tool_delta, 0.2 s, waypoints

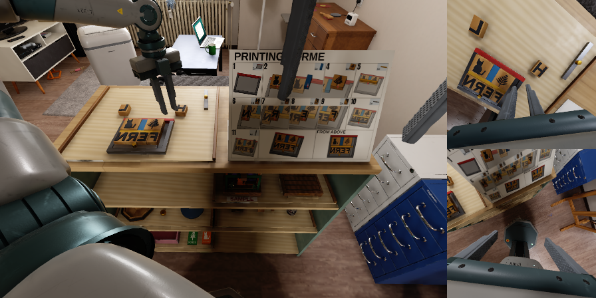R 139 137 196, 0 100 0, 83 0 -56, 128. L -177 391 543, 5 100 -8, 75 2 66, 25. Base. Camera 471, 0 73 68, 100 0 0

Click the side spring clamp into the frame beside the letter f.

R500500500500500500500 L515579497493499456500 B500500500
